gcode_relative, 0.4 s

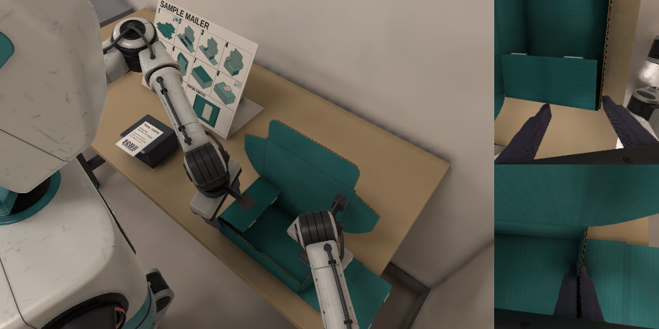R 484 -217 19, 30 3 -95, 12 -99 1, 3. L 371 6 76, 21 14 -97, -90 -36 -25, 85. Base. Camera 144 -365 790, 39 49 -78, 78 -62 0

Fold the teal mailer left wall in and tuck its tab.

T1 G91 G1 X1.2 Y-3.7 Z-10.5 A0.6 B0.4 C3.7 S0.0
T2 G91 G1 X-1.3 Y-2.8 Z1.6 A-0.8 B-1.1 C4.5 S84.3
